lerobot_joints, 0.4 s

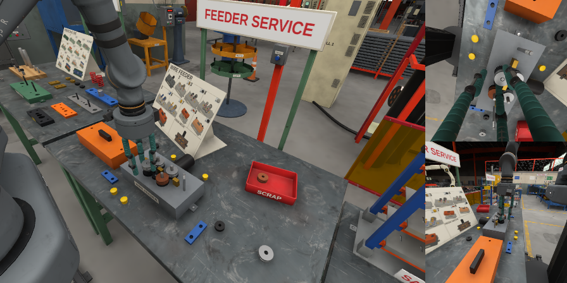R joints -78 73 36 129 -4 17 23, 384 178 923, 1 0 -100, 39 92 0, 45. Torso joints 846. Base. Camera 178 -286 1385, 60 53 -60, 70 -71 7
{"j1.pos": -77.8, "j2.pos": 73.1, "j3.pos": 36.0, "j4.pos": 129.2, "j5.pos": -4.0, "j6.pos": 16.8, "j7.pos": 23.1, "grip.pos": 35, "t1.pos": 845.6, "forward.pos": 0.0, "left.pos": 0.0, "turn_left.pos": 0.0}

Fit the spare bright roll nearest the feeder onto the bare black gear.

{"j1.pos": -80.7, "j2.pos": 76.4, "j3.pos": 38.2, "j4.pos": 127.3, "j5.pos": -3.6, "j6.pos": 16.2, "j7.pos": 22.7, "grip.pos": 28, "t1.pos": 846.4, "forward.pos": 0.0, "left.pos": -0.1, "turn_left.pos": 0.0}
